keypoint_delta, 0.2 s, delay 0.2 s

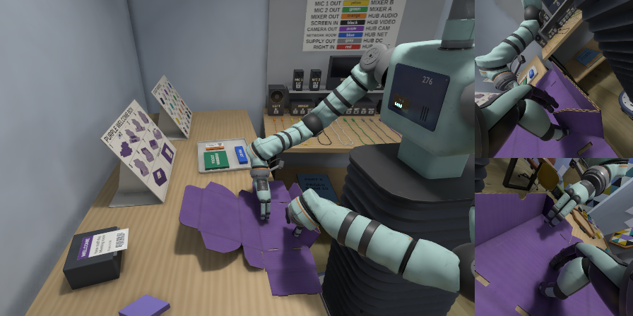R 79 576 673, 0 100 0, 1 0 -100, 33, tips 13 18 104, 17 63 105, 4 63 105. L 156 548 574, -1 99 11, 11 11 -99, 36, tips 12 -15 105, 18 -64 105, 4 -64 105. Base. Camera 590, -1 48 88, 100 2 0

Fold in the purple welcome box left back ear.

R501508501499499507499501498t500498500i500500501m500500500 L470495425489501548469474547t500501500i500500500m500500500 B500500500
